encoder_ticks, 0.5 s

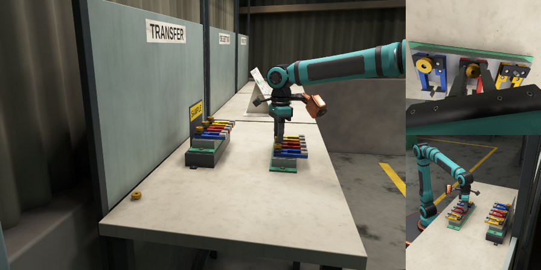R joints 47 -2 102 0 79 134, 453 -423 77, 0 -1 -100, -1 -100 1, 26. Base. Camera 869 700 406, -11 -96 -26, -99 12 -2
2583,2026,3210,2045,2951,3569,26,0,0,2048

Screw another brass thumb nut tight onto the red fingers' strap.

2584,2028,3206,2045,2957,3960,0,0,0,2048
